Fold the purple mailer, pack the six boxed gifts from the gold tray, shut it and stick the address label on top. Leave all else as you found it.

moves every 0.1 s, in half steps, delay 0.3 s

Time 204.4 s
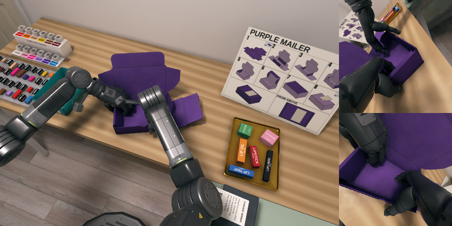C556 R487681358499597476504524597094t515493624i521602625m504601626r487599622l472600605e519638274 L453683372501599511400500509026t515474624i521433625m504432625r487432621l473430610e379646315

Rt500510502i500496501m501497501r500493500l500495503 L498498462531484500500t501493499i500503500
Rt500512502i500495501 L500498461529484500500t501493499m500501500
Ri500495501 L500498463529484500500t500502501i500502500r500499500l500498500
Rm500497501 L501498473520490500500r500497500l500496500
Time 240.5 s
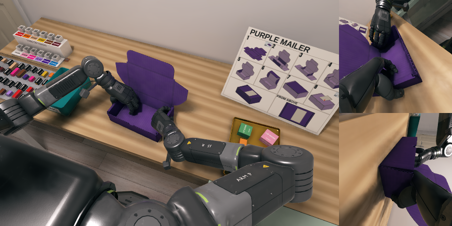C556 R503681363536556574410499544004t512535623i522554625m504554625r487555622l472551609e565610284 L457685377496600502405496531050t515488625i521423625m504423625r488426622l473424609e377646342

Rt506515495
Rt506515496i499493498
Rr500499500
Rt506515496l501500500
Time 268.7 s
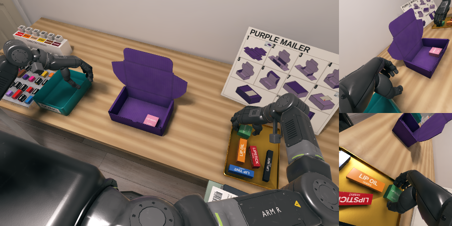C556 R579681349519598505411515544053t515513624i521580625m504581625r488581621l473583609e570611268 L423654386526596490425514436036t515479624i521428625m504428625r488427622l472425609e345645324

Rt500505500i500495500m500495500r500495500l500492500
Ri500495500l500496500
Rt500504500i500495500m500495500r500495500l500496500
Rt500499500i499500500m500495500r500495500l500496500
Rt499500500i500499500m499500500r500494500l500495500
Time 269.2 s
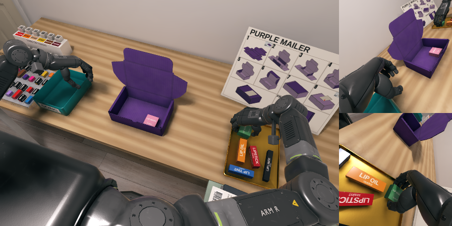C556 R578682349519598506411514544048t515515624i521578625m504578625r488579621l473580609e570611268 L422654386526596490425514436036t515479624i521428625m504428625r488427622l472425609e345645324

Rt500507499i500497499m500500499
Rt500514498i500494499m500500499r500499500
R500494498t501516498i500493499m500497499r500498500
R500476498t500514498i500493499r500497499
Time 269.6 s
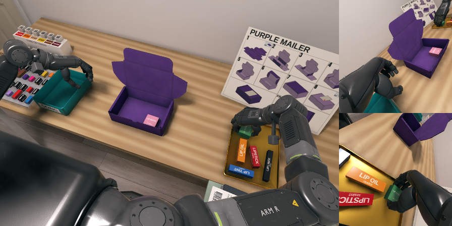C556 R578682349519598506411514544045t515515624i521576625m504574626r488573622l473574609e570611268 L422654386526596490425514436036t515479624i521428625m504428625r488427622l472425609e345645324

R498454500t500514498i500491499m500495500l500499500
R498430500
R498422498
R498448498m500497499
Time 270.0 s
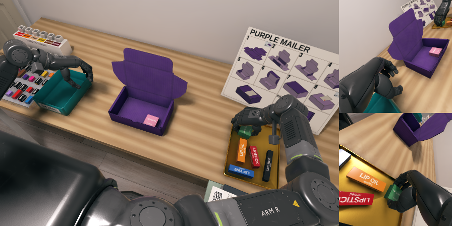C556 R579681349519598506411514544042t516518624i521575625m504575625r487573622l473573609e571611268 L423654386526596490425514436036t515479624i521428625m504428625r488427622l472425609e345645324

R500482500
R500496500
hold
R490496500
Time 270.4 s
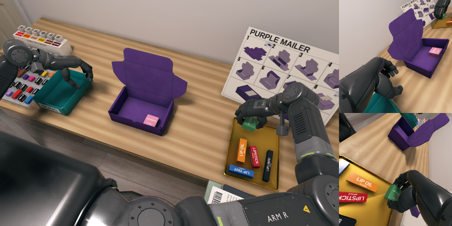C556 R578668349519598506412515544042t516518624i521575625m504574625r487573622l473572609e572606265 L422654386526596490425514436036t515479624i521428625m504428625r488427622l472425609e345645324

R452492504500498498500
R411488506499496496500
R391486507499496496500e503492493
R389486505497496496500e501492504
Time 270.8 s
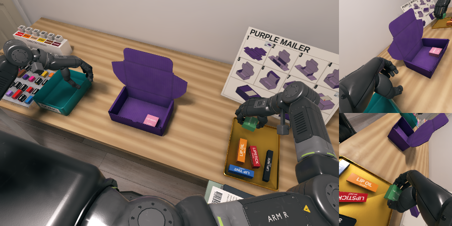C556 R578667349519598506411514544042t516518624i521575625m504574625r487573622l473572609e572606265 L423654386526596490425514436036t515479624i521428625m504428625r488427622l472425609e345645324

R387486507497496496500e499498513
R387488507499496496500e495504524
R389486507499496496500e492504530
R389484509500496498500
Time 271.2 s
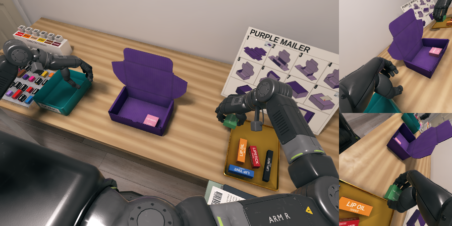C556 R557665350522597505411518541042t516518624i521575625m504574625r487573622l473572609e573605265 L422654386526596490424514436036t515479624i521428625m504428625r488427622l472425609e345645324

R392488510498496498500t499514497
R391488515497496496500
R393490527499496496500
R395490536499496496500
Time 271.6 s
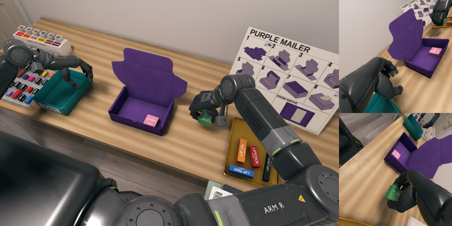C556 R533662351524597505410521539042t516518624i521575625m504574625r487573621l473572609e571606271 L422654386526596490424514436036t515479624i521428625m504428625r488427622l472425609e345645323

R402494547497494496500e452506592
R408494556499494496500e444500594
R413500555499496496500
R426510548499496496500
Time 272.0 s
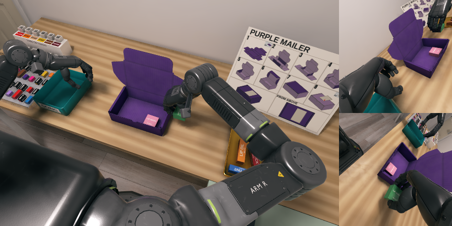C556 R510661356527596504410524536042t515517624i521574625m504574625r487573622l473572609e564609286 L422654386526596490425514436036t515479624i521428625m504428625r488427622l472425609e345645323

R452536533
R477558515
R495578503
R502582498
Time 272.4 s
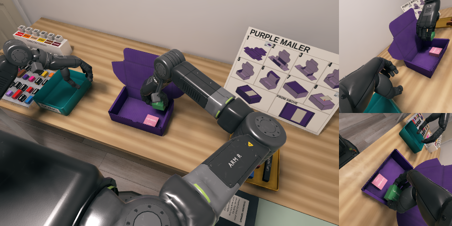C556 R492662368530595503409528532042t515517624i521574625m504574625r487573622l473572609e551610304 L422654386526596490425514436036t515479624i521428625m504428625r488427622l472425609e345645324

R501564496
R502538498t499511499i500494499r500498500
R502518498t500504500i500498500m500499500r500499500
Rt500499500i500501500m500501500r500501500l500501500
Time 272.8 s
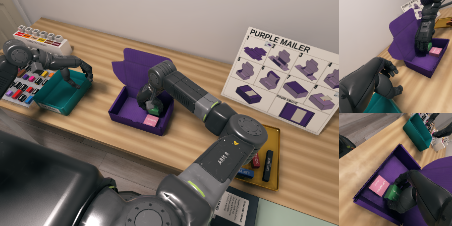C556 R489677370531595503409528532042t515517624i521574625m504574625r487573622l473572609e546617305 L422654386526596490425514436036t515479624i521428625m504428625r488427622l472425609e345645324

Ri500502500m500502500r500502500l500502500
R502500498t500499500i500503500m500503500r500503500l500503500
Rt500499500i500503500m500503500r500503500l500503500
Rt500498500m500503500r500503500l500503500
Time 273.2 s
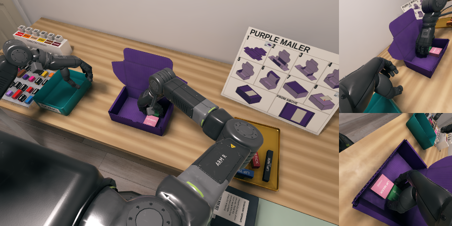C556 R489682370530595504409528532044t515515624i521575626m504574625r487573622l473572609e545620304 L422654386526596490425514436036t515479624i521428625m504428625r488427622l472425609e345645324

hold
Ri500501500
Rt500501500i500501500r500503500l500506500
Rt500501500
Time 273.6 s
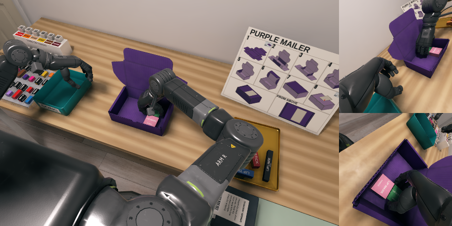C556 R489683370530595504409528532049t515514624i521578626m504578625r487576622l473575609e545620304 L422654386526596490425514436036t515479624i521428625m504428625r488427622l472425609e345645324

hold
hold
hold
hold
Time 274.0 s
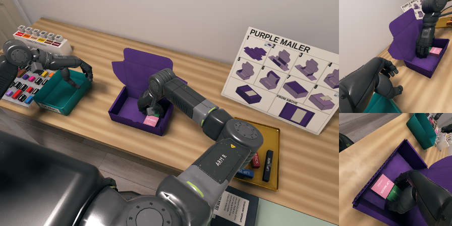C556 R489683370530595504409528532050t515514624i521579625m504579625r487580622l472582610e545620304 L422654386526596490425514436036t515479624i521428625m504428625r488427622l472425609e345645324

R504498497
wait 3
R500452498
R501408496t500501500i500499500r500499500l500499500e518454508
R511402492
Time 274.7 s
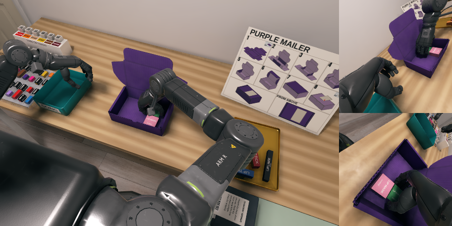C556 R489682370530595504409528532050t515514624i521579625m504579625r487580622l472582610e546620304 L422654386526596490425514436036t515479624i521428625m504428625r488427622l472425609e345645324

R523422483498500502500t500503500i500497500m500497500r500497500
R549450463499500506500t500503500i500498500m500499500r500497500l500497500
R575474447498500509500t500508500i500496500m500498500r500494500l500494500
R589490436498500511500t500504500i500495500m500496500r500496500l500497500
